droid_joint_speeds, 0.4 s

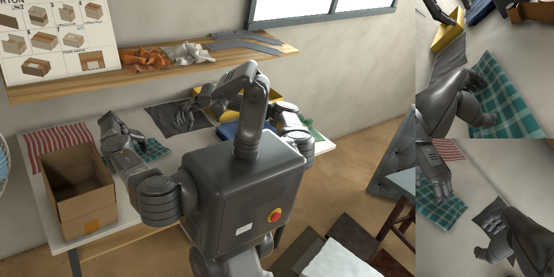R joints 73 40 -73 90 55 -63 36, 589 -170 928, 0 0 -100, 96 27 0, 44, tips 15 17 124, 21 76 125, 4 76 125, -13 77 122, -27 79 109. L joints 74 1 -78 17 111 -65 -79, 620 39 816, 0 0 -100, -14 99 0, 66, tips 15 -6 124, 21 -87 125, 4 -86 125, -13 -87 121, -27 -89 109. Torso joints 305. Base. Camera -490 480 1805, 65 -47 -60, -52 -85 10

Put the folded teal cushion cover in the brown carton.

[0.00, 0.00, 0.00, 0.00, 0.00, 0.00, 0.00, 0.54, 0.000, 0.000, 0.000, 0.000, 0.000, 0.000, 0.000, 0.000, 0.000, 0.000, 0.000, 0.000, 0.000, 0.000, 0.000, -0.01, 0.02, 0.00, 0.04, 0.00, 0.01, 0.02, 0.39, 0.000, -0.012, 0.000, 0.000, 0.013, 0.000, 0.000, 0.011, -0.001, 0.000, 0.012, 0.000, -0.002, 0.005, 0.000, 0.000, 0.000, 0.000, 0.000]
